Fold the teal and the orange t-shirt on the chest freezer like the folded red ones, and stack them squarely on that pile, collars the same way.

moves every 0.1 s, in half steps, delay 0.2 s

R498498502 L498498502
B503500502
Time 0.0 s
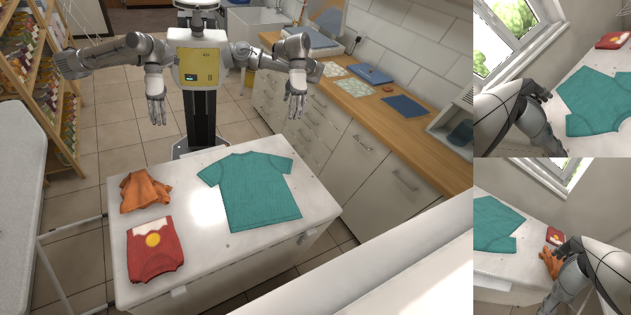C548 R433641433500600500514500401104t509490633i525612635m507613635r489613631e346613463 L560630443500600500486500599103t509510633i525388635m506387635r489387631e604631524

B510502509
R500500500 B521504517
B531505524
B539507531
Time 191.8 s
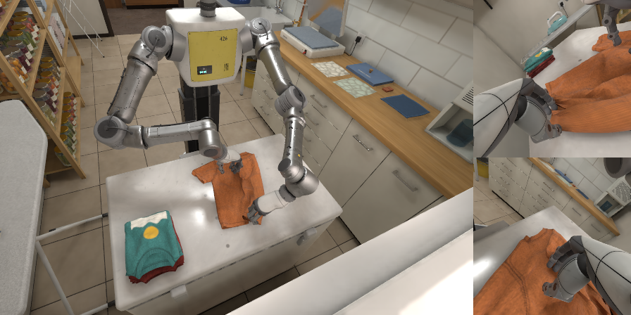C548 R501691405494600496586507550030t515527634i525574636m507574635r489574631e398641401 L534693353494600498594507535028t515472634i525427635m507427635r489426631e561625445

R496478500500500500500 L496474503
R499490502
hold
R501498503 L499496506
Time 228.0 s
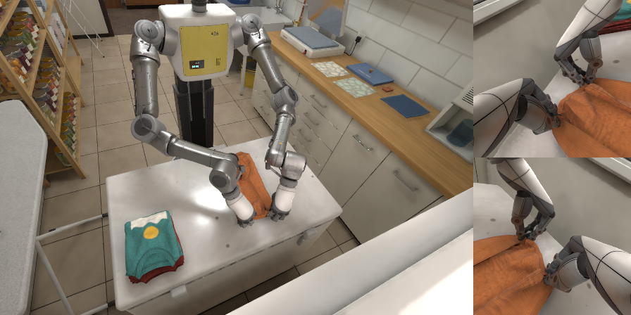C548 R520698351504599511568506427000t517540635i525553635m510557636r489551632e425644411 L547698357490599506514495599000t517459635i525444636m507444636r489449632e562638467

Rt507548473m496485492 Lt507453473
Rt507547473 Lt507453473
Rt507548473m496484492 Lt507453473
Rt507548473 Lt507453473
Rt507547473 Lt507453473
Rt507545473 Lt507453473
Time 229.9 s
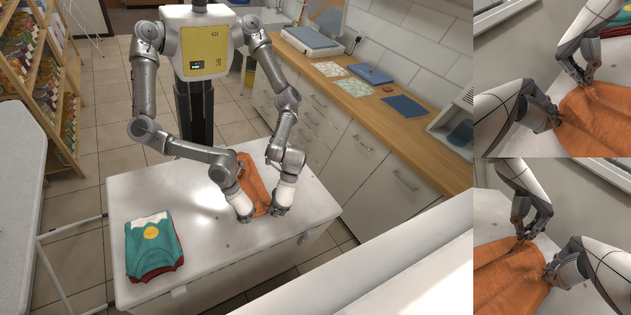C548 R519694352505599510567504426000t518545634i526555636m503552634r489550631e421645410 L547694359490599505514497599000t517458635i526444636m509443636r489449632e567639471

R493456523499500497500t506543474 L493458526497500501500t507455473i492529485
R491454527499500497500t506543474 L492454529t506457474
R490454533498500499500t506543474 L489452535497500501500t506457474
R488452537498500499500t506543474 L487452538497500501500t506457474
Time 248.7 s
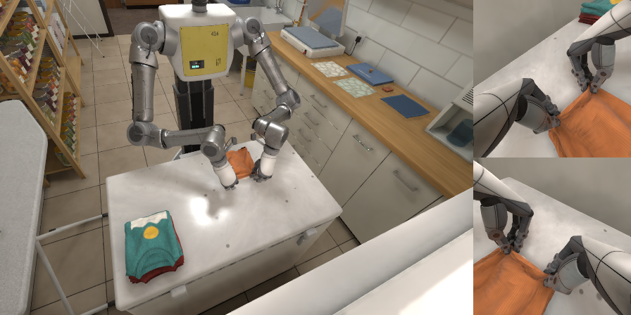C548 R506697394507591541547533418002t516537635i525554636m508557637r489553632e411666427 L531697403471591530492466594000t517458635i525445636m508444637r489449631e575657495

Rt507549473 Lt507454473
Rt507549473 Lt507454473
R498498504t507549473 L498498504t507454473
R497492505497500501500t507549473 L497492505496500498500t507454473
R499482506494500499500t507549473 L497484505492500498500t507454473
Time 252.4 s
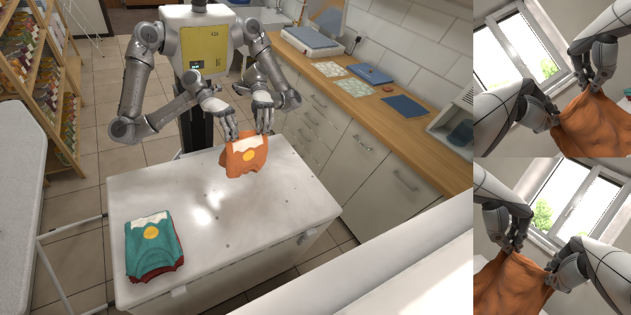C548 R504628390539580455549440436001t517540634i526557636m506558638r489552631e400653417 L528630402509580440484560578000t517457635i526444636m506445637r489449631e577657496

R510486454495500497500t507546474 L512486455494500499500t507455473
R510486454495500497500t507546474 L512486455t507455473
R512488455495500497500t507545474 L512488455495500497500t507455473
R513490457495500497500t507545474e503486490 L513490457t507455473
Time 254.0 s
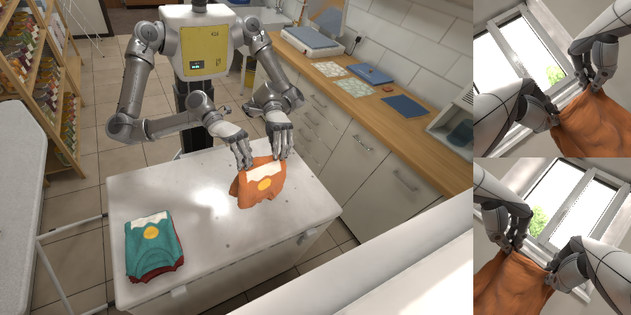C548 R513622356543574447546432442001t517540634i526557636m506558638r489552631e403645410 L538624368512573433486568572000t517457634i526444636m506445637r489449631e574647482

Rt507545474 Lt507455473
Rt507545474 Lt507455473
Rt507545474 Lt507455473
Rt507545474 Lt507455473
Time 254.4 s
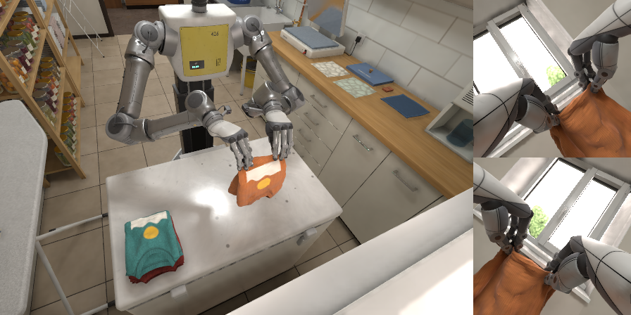C548 R513622357543573447546432442001t517540634i526557636m506558638r489552631e403645410 L538624368512573433486568572000t517457634i526444636m506445637r489449631e574647482

Rt507545474 Lt507455473
Rt507545474 Lt507455473
Rt507545474 Lt507455473
Rt507545474 Lt507455473
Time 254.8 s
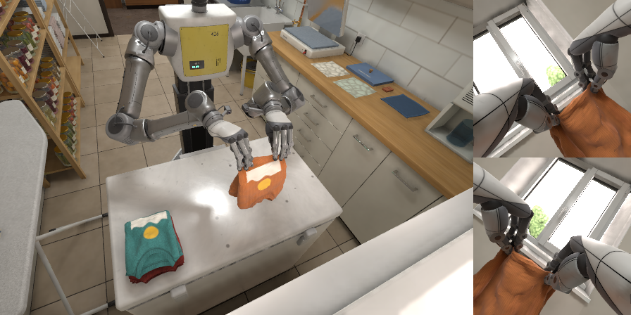C548 R513622357543573447546432442001t517540634i526557636m506558638r489552631e403645410 L538624368512573433486568572000t517457634i526444636m506445637r489449631e574647482

Rt507545474 Lt507455473
Rt507545474 Lt507455473
Rt507545474 Lt507455473
Rt507545474 Lt507455473
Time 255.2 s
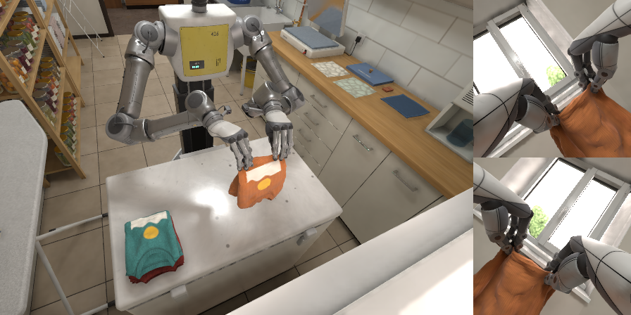C548 R513622357543573447546432442001t517540634i526557636m506558638r489552631e403645410 L538624368512573433486568572000t517457634i526444636m506445637r489449631e574647482

Rt507545474 Lt507455473 B500497500
Rt507545474 Lt507455473 B501488500
R497498501t507545474 Lt507455473 B502477500
Rt507545474 Lt507455473 B503466500
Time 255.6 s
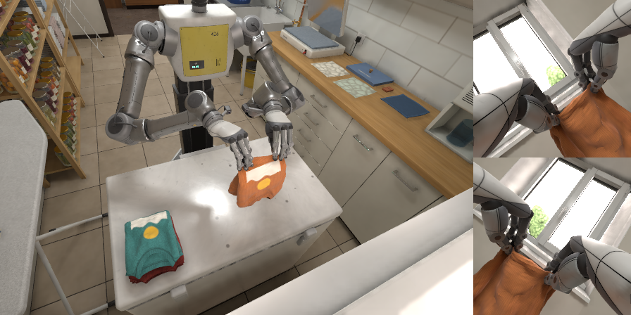C548 R513622356543574447546432442001t517540634i526557636m506558638r489552631e403645410 L538624368512573433486568572000t517457634i526444636m506445637r489449631e574647482

Rt507545474 Lt507455473 B503456499
Rt507545474 Lt507455473 B504448499
Rt507545474 Lt507455473 B504442500
Rt507545474 Lt507455473 B505438500
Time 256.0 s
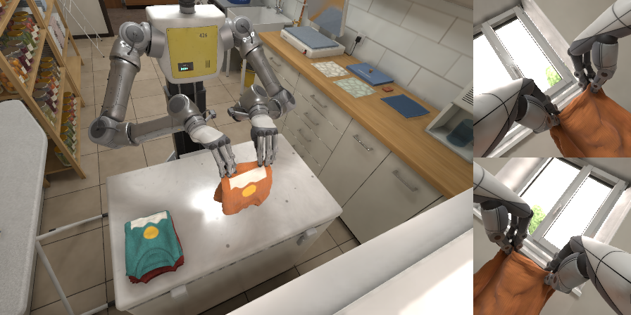C548 R498622348542574447546432442001t517540634i526557636m506558638r489552631e390645403 L523624359512573433486568572000t517457634i526444636m506445637r489449631e561647475

Rt507545474 Lt507455473 B505436499
Rt507545474 Lt507455473 B505435499
Rt507545474 Lt507455473 B505437499
Rt507545474 Lt507455473 B505442499
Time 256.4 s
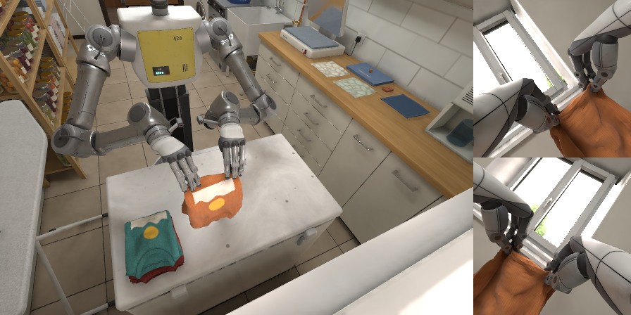C548 R474622335542574447546432442001t517540634i526557636m506558638r489552631e367645390 L498624346512573433486568572000t517457634i526444636m506445637r489449631e538647462

Rt507545474 Lt507455473 B504449499
Rt507545474 Lt507455473 B503456500
Rt507545474 Lt507455473 B502465500
Rt507545474 Lt507455473 B502476500
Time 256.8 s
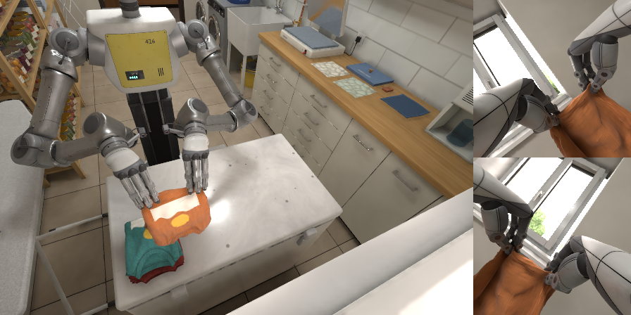C548 R451623322543573447545432442001t517540634i526557636m506558638r489552631e344645378 L476624333512573433486568572000t517457634i526444636m506445637r489449631e515647449

Rt507545474 Lt507455473 B501487500
Rt507545474 Lt507455473
Rt507545474 Lt507455473
Rt507545474 Lt507455473
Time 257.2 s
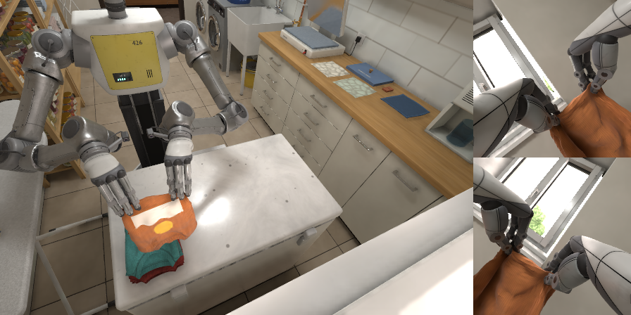C548 R443623318543573447545432442001t517540634i526557636m506558638r489552631e334645372 L468624329512573433486568572000t517457634i526444636m506445637r489449631e505647444

Rt507545474 Lt507455473
Rt507546474 Lt507455473
Rt507546474 Lt507455473
Rt507545474 Lt507455473
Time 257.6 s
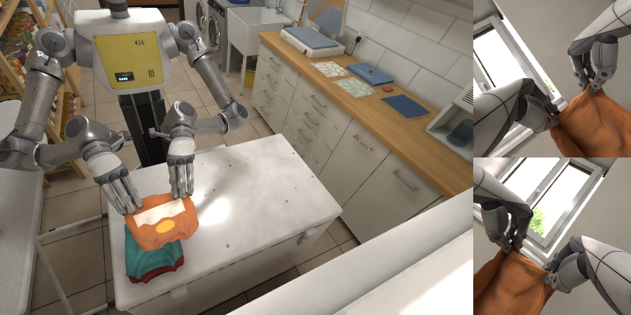C548 R444622318542573447545432442001t517540634i526557636m506558638r489552631e334645373 L469624330512573433486568572000t517457634i526444636m506445637r489449631e505647444

Rt507545474 Lt507455473
Rt507545474 Lt507455473
Rt507546474 Lt507455473
Rt507546474 Lt507455473
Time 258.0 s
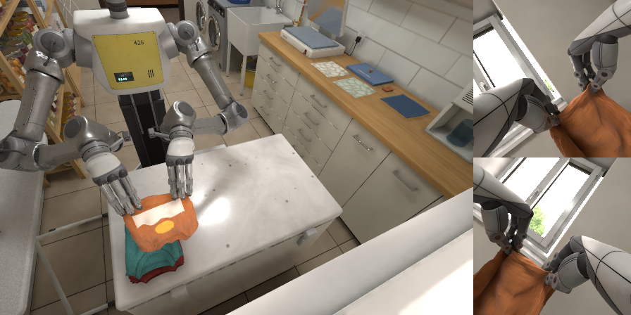C548 R444622318542573447545432442001t517540634i526557636m506558638r489552631e334645373 L468624329512573433486568572000t517457634i526444636m506445637r489449631e505647444

Rt507546474 Lt507455473
Rt507545474 Lt507455473
Rt507545474 Lt507455473
Rt507546474 Lt507455473
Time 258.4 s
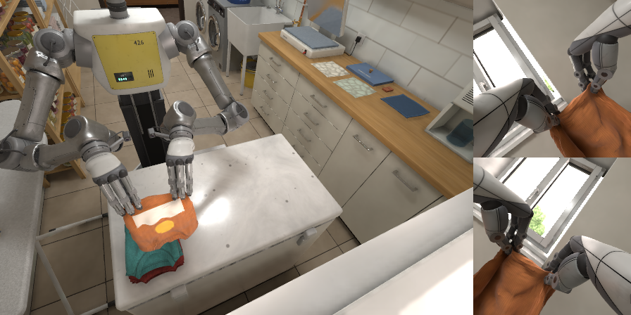C548 R444622318542573447545432442001t517540634i526557636m506558638r489552631e334645373 L468624329512573433486568572000t517457634i526444636m506445637r489449631e505647444

Rt507546474 Lt507455473
R498498499t507545474 L498498499t507455473
R497498492498500499500t507545474 L497498492498500499500t507455473
R495500484496502498500t507545474 L496498482496502498500t507455473
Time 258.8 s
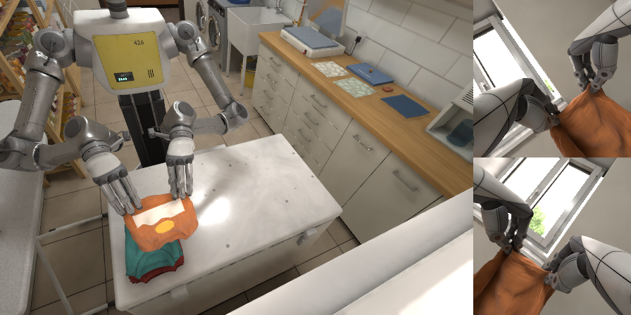C548 R444622318543573447545432442001t517540634i526557636m506558638r489552631e334645372 L468624329512573433486568572000t517457634i526444636m506445637r489449631e505647444

R495500479496502498500t507546474 L496500478496502498500t507455473
R495502475496502498500t507545474 L497502476496502498500t507455473
R493504474495502497500t507545474 L496502473496502498500t507455473
R493506474495502497500t507545474 L495502470495502497500t507455473
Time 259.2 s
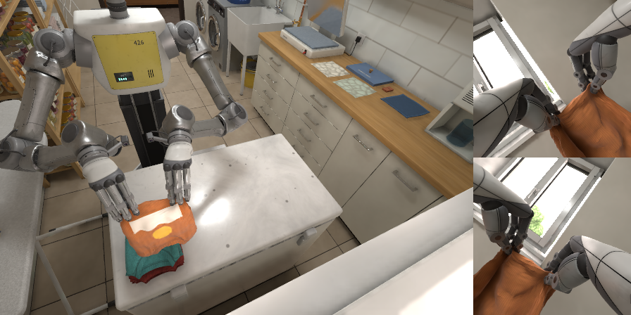C548 R443623314543572445544431443001t517540634i526557636m506558638r489552631e334645373 L468624325512572431488570571000t517457634i526444636m506445637r489449631e504647442

R494506472495502497500t507545474 L495504470494502499500t507455473
R494508468495502497500t507545474 L496506469494504499500t507455473
R495510466493504496500t507545474 L496508464493504496500t507455473
R495514466490504497500t507545474 L496512460493504496500t507455473
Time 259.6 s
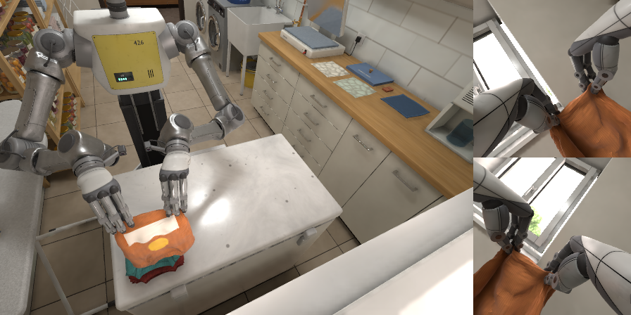C548 R442624307543569442542428445001t517540634i526557636m506558638r489552631e333646374 L466625317512569429490572568000t517457634i526444636m506445637r489449631e500647439

R494520463490504497500t507545474 L497516458490504497500t507455473e477500484
R495526466491506495500t507545474 L498522461490506497500t507455473
R497530476491506495500t507545474 L501528471490506497500t507455473
R499534488490504497500t507545474 L501534485490504497500t507455473
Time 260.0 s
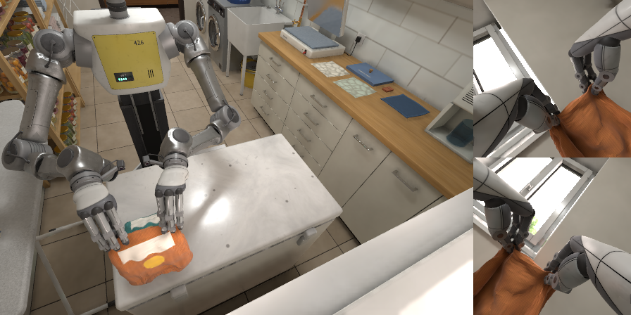C548 R441628299543565438540424448001t517541634i526557636m506558638r489552631e335649376 L466628309511565425493576565000t517457634i526444636m506445637r489449631e496647436

R499540497492502498500t507545474e514534525 L499542497492502498500t506455473
R497542505495500497500t507545474e509532527 L497542505494500499500t506455473
R496538512496498498500t507545474e504530527 L495536513496498498500t506455473
R493530519496496498500t507545474e497524523 L491532522496496498500t506455473
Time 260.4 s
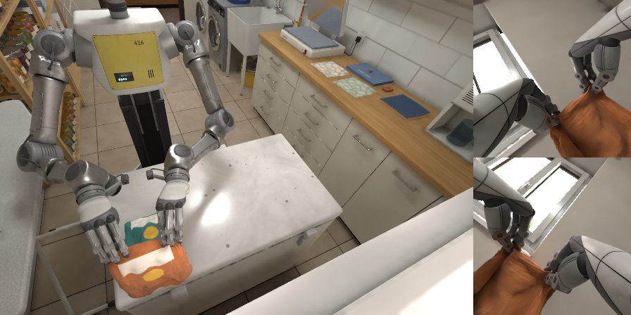C548 R440637295543560433536420452001t517541634i526557636m506558638r489552631e338657381 L465637304510560421497580560000t517457634i526444636m506445637r489449631e491652437

R488524528498496499500t507545474 L487526534498496499500t506455473
R484522532500496500500t507545474 L484522539500496500500t506455473
R485518533502496501500t507545474 L484518537502496501500t506455473
R487516529504496502500t507545474 L486518531504496502500t506455473
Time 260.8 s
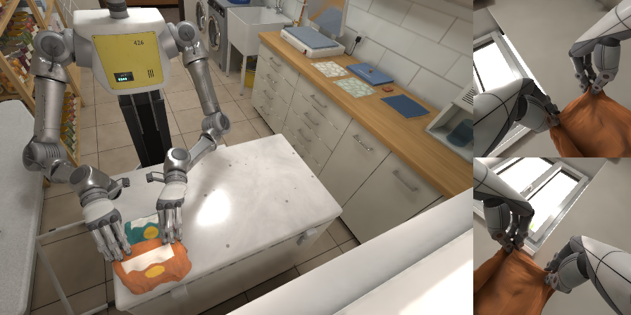C548 R438644299545559433537419454001t517541634i526557636m506558638r489552631e335663386 L463644309513559420496581559000t517457634i526444636m506445637r489449631e487659442

R489518526504498502500t507545474 L488516528504498502500t506455473
R490516524504498502500t507545474 L489516526504498502500t506455473
R492514525504498502500t507545474 L489512526504498502500t506455473e502508510
R491510522502498501500t507545474 L490510524504498502500t506455473
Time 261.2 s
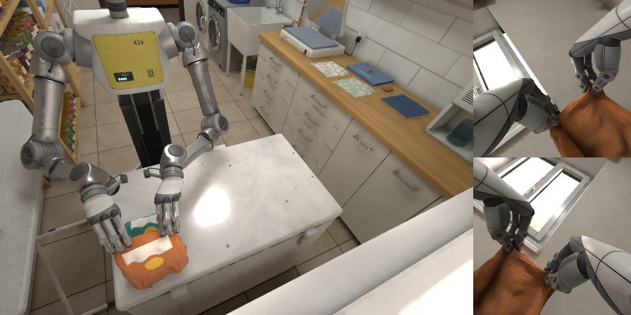C548 R435648305546561435539421453001t517541634i526557636m506558638r489552631e330665390 L460649315514561422494579561000t517457634i526444636m506445637r489449631e485664446

R493508519502498501500t507545474 L494508521t506455473
R495506513502498501500t507545474 L495506515502498501500t506455473
Rt507545474 Lt506455473
R500498504t507545474 Lt506455473
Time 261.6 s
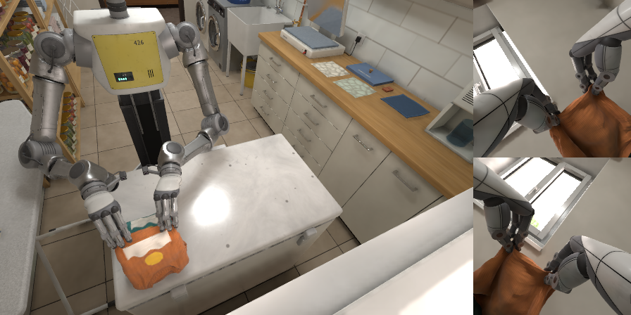C548 R433651309546563437540422452001t517541634i526557636m506558638r489552631e327666392 L458651320514563423492578562000t517457634i526444636m506445637r489449631e485666449

Rt507545474 Lt506455473
Rt507545474 Lt506455473
Rt507545474 Lt506455473
Rt507545474 Lt506455473
R501496503t507545474 L503498504t506455473
Rt507545474 Lt506455473
Rt507545474 Lt506455473
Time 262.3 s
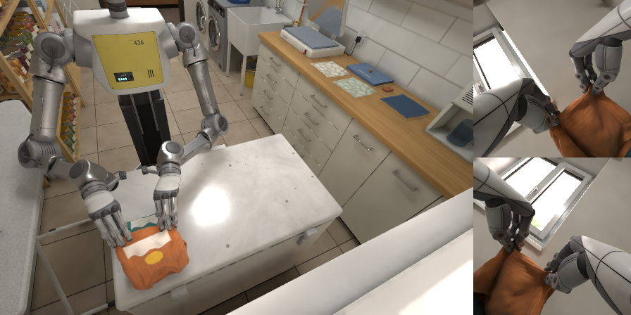C548 R433651310546563437540422452001t517541634i526557636m506558638r489552631e326666392 L458652320515563424491578563000t517457634i526444636m506445637r489449631e485667450

Rt507545474 Lt506455473
Rt507545474 Lt506455473
Rt507545474 Lt506455473
Rt507545474 L501496503t506455473
R502488501t507545474 L501488503t506455473
R503476499t507545474 L502476501t506455473
R503468499t507545474 L501468498t506455473
R502466496t507545474 L502464496t506455473
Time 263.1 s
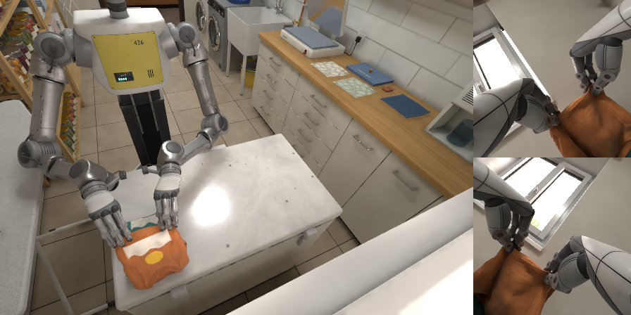C548 R433651309546563437540422452001t517541634i526557636m506558638r489552631e326666392 L458651320515563424491578562000t517457634i526444636m506445637r489449631e485667449

R504464493t507545474 L503464495t506455473
R505466491t507545474e503472472 L506466492t506455473
R506466488t507545474 L508466488498500499500t506455473
R508466484500502500500t507545474 L510466485t506455473e514472478
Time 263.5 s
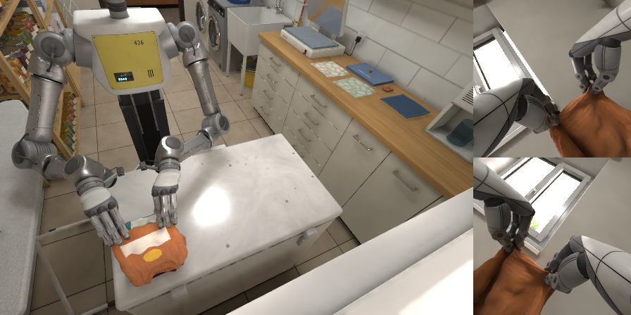C548 R434644308546563437540422452001t517541634i526557636m506558638r489552631e326662387 L458644319515563424491578563000t517457634i526444636m506445637r489449631e486664446

R513466480498502499500t507545474 L513466480498502499500t506455473e513470475
R514468476498502499500t507545474 L515468474t506455473e508470475
R515476474498502499500t507545474 L515476470498502499500t506455473e504474475
R515484471t507545474 L516484468t506455473e497478479
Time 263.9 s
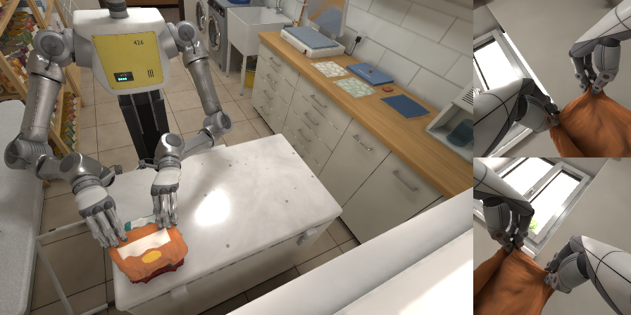C548 R435638304546563437540422451001t517541634i526557636m506558638r489552631e328656382 L460638315515563423492578562000t517457634i526444636m506445637r489449631e489658442

R517494466498502499500t507545474 L517494466498502499500t506455473
R519498463496502498500t507545474 L519498463496502498500t506455473
R519504463t507545474 L522504462t506455473
R518504464498502499500t507545474 L521504463498502499500t506455473
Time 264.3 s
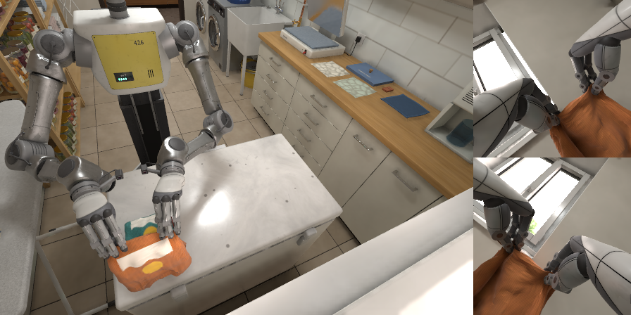C548 R439634296545562436539421452001t517541634i526557636m506558638r489552631e333653379 L464634306514562423494579562000t517457634i526444636m506445637r489449631e488653437

R515512471498502499500t507545474 L515510471t506455473
R510520480496502498500t507545474 L512520481496502500500t506455473
R508530488t507545474 L508530488t506455473
R504540493496500498500t507545474 L505542494t506455473
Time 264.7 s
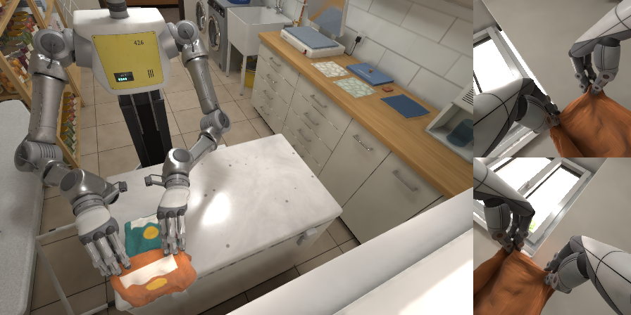C548 R443636288545561435538421452001t517541634i526557636m506558638r489552631e341653378 L468636298513561422495579561000t517457634i526444636m506445637r489449631e486650433

R501546503t507545474 L501546503498500499500t506455473e475520505
R495544513t507545474 L495544513t506455473e480526512
R490532524t507545474 L490532524t506455473e486526518
R486518531t507545474 L487518534t506455473e494524520
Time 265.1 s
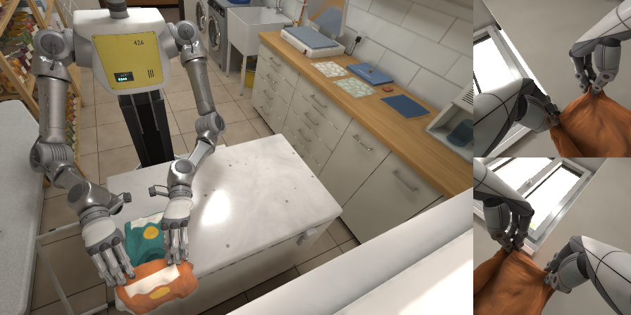C548 R444643285546559434537420454001t517541634i526557636m506558638r489552631e346659383 L469643295513560421495580560000t517457634i526444636m506445637r489449631e481654434

R484508537t507545474 L484508541500498500500t506455473e500522522
R482502540499498502500t507545474 L483502543t506455473e503522524
R482502540t507545474 L483500543500498500500t506455473e503520521
R483504538500498500500t507545474 L482502540500498500500t506455473e510514521
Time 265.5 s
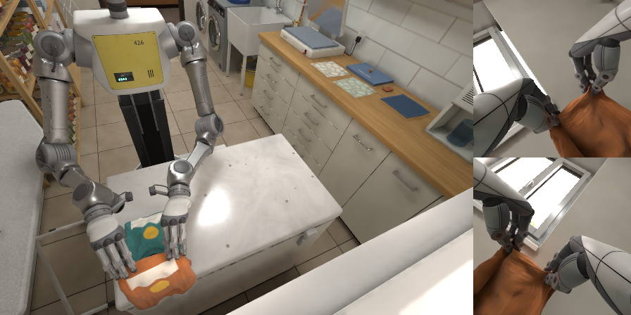C548 R441650291546559433537419454001t517541634i526557636m506558638r489552631e343665388 L466650302514559421495580559000t517457634i526444636m506445637r489449631e480660439

R486502536503496499500t507545474 L483504538500498500500t506455473e520506517
R486504536t507545474 L485506537502498501500t506455473e519506516
R486506536502498501500t507545474 L486506536502498501500t506455473e510508516
R485508533502498501500t507545474e471500503 L485506533504498502500t506455473e502512514
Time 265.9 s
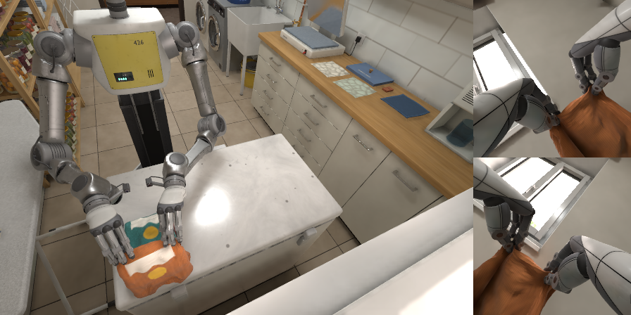C548 R438651299547560435538420454001t517541634i526557636m506558638r489552631e335667391 L462651310515559421494580559000t517457634i526444636m506445637r489449631e483664445

R487508529504498502500t507545474e472496502 L485508533504498502500t506455473e500512513
R488510528505498503500t507545474e478498504 L487510529504498502500t506455473
R488510528505498503500t507545474 L490510529505498503500t506455473
R491512527505498503500t507545474 L489512526505498503500t506455473
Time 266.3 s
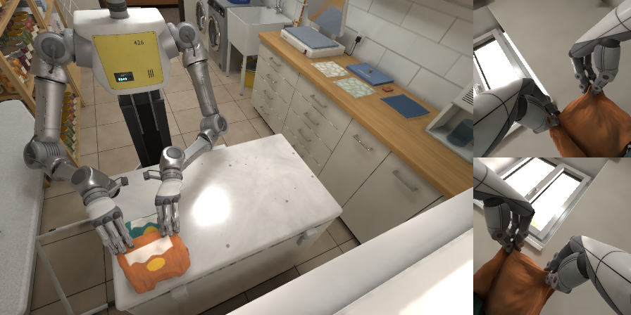C548 R435653306547561436539421453001t517541634i526557636m506558638r489552631e329668393 L459654317516561422492579561000t517457634i526444636m506445637r489449631e484667449

R493510519504498502500t507545474 L492508521504498502500t506455473
Rt507545474 Lt506455473
R500498504t507545474 Lt506455473
Rt507545474 Lt506455473
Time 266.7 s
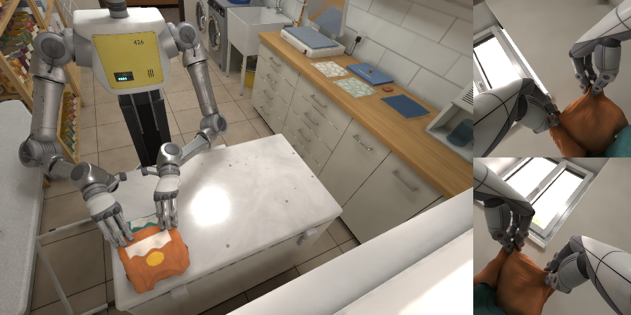C548 R432656311547564439541423451001t517541634i526557636m506558638r489552631e324668394 L457656322516564425490577563000t517457634i526444636m506445637r489449631e483669452

Rt507545474 L501498503t506455473
Rt507545474 Lt506455473
Rt507545474 Lt506455473
Rt507545474 Lt506455473
Rt507545474 Lt506455473
Rt507545474 Lt506455473
Rt507545474 Lt506455473
Rt507545474 Lt506455473
R499500506502500501500t507545474 L499500506502500501500t506455473
R495504513504500502500t507545474 L495506513504500502500t506455473
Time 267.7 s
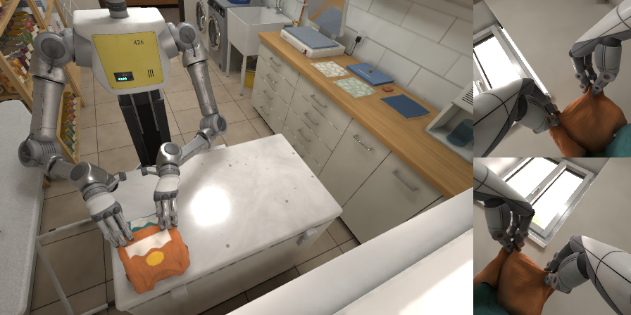C548 R432656311547564440541424451001t517541634i526557636m506558638r489552631e324668395 L457656323516564425490577564000t517457634i526444636m506445637r489449631e483669452

R492508521505500503500t507545474 L493510519505500503500t506455473
R488512523507500504500t507545474 L491512522507500504500t506455473
R489514526509500505500t507545474 L490514524510500503500t506455473
R489518526511500505500t507545474 L487518525511500505500t506455473
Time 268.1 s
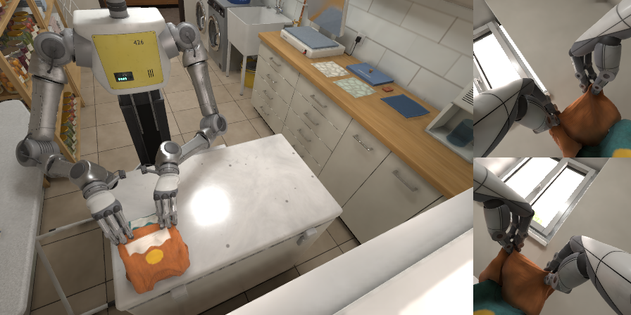C548 R431658314546567441542425449001t517541634i526557636m506558638r489552631e322668395 L456658325515566427489575566000t517457634i526444636m506445637r489449631e483670453

R488520528511500505500t507545474 L488520528512500506500t506455473
R488520528512500506500t507545474 L488520528512500506500t506455473
R488520528514500507500t507545474 L489520526513500505500t506455473e506502505
R489520526514500507500t507546474 L489520526515500505500t507455473e507500504
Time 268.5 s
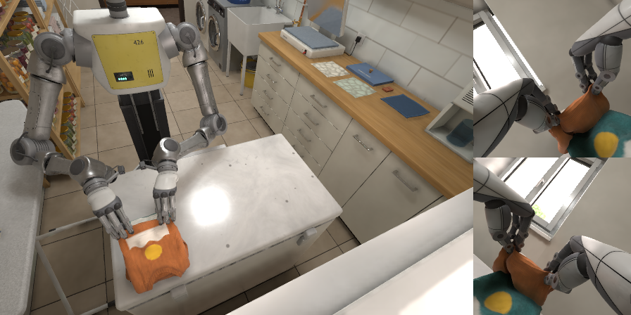C548 R428663320543573447545432442001t517540634i526557636m506558638r489552631e318667395 L453663331512574433486568572000t517457634i526444636m506445637r489449631e483672456

R492522525514500507500t507546474 L490522524514500507500t507455473e503502504
R490522524514500507500t507546474 L490522524514500507500t507455473
R490524524512500506500t507546474 L492522525512500506500t506455473
R493524523512500506500t507546474 L493522523512500506500t506455473
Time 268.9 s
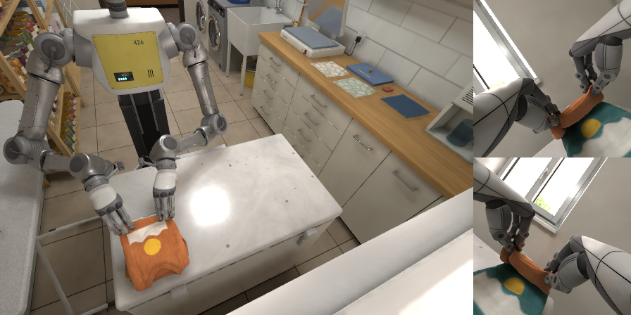C548 R426668325539580456548441436001t517540634i526557636m506558638r489552631e314665395 L450669336508581441483559579000t517457634i526444636m506445637r489449631e483673457

R494522521512500506500t507546474e491488491 L492522521513500505500t506455473
R493520519511500505500t507546474 L493520519512500504500t507455473
R492520516509500505500t507546474 L495520515509500505500t506455473
R495516515509500505500t507546474 L495516513507500504500t506455473
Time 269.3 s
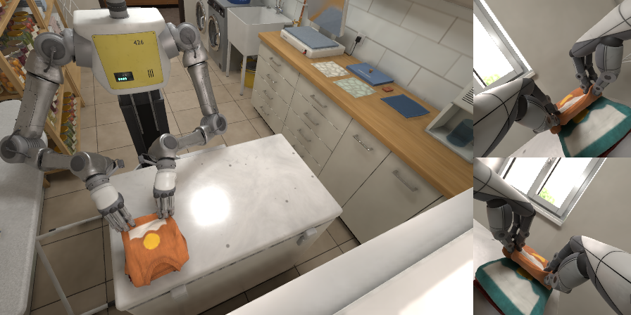C548 R423674330536586463551449431001t517540634i526556636m506558638r489552631e311664394 L448674341505586449481551584000t517457634i526444636m506445637r489449631e483674459

R499508511t507546474 L497508510505500503500t506455473
Rt507546474 L499502506t506455473
R501498503t507546474 Lt506455473
Rt507546474 Lt506455473
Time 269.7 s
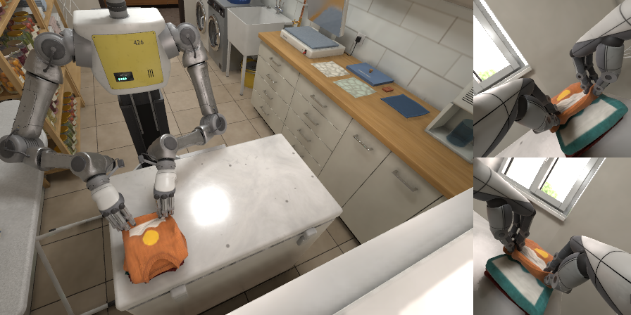C548 R422678332534588467552454428001t517540634i526556636m506558638r489552631e310663395 L447678343503588453480546586000t517457634i526444636m506445637r489449631e482675460

Rt507546474 Lt506455473
Rt507546474 Lt506455473
Rt507546474 Lt506455473
Rt507546474 Lt506455473
Rt507546474 Lt506455473
Rt507546474 Lt506455473
R500498504t507546474 L500498504t506455473
R498500508t507546474 L499498506t506455473
R497502510t507546474 L498500508t506455473
R497502510500498500500t507546474 L499502511t506455473
R497502510t507546474 L499502511t506455473
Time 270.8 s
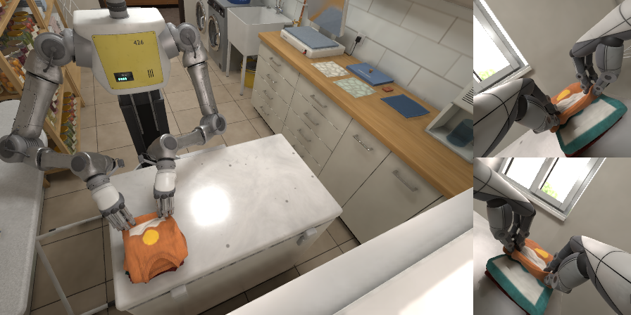C548 R422678332534588467552454428001t517540634i526556636m506558638r489552631e310663395 L447678343503588453480546586000t517457634i526444636m506445637r489449631e482675461

R498504508t507546474 L498502508t506455473
R498504508t507546474 L498504508t506455473
R499504506t507546474 L499504506t506455473
Rt507546474 L500502504t506455473
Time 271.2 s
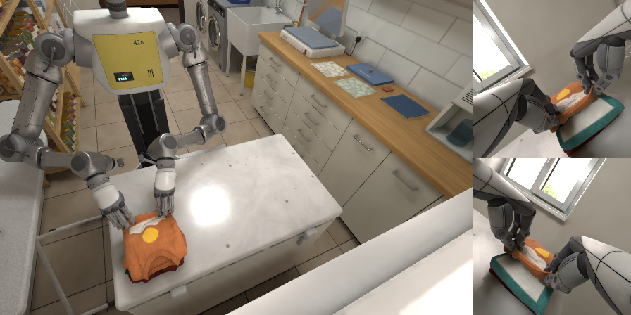C548 R422679334534588468552454429001t517540634i526556636m506558638r489552631e309664396 L447678345503588453480546586000t517457634i526444636m506445637r489449631e482676462

Rt507546474 Lt506455473
Rt507546474 Lt506455473
R498498504t507546474 Lt506455473
Rt507546474 Lt506455473
